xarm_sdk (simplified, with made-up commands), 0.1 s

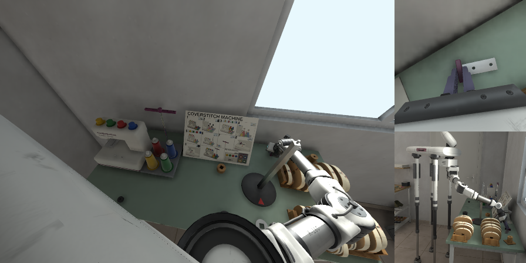R 924 -152 762, 48 3 -88, 3 -100 -2, 12. Base. Head 29 46. Camera 241 39 1480, 61 33 -72, 48 -88 0
arm.set_servo_cartesian([923.9, -152.0, 761.6, -178.8, -28.8, 1.3])
arm.set_gripper_position(96)
base.move(0.0, 0.0, 0.0)
head.move(28.6, 45.7)

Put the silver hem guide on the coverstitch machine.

arm.set_gripper_position(0)
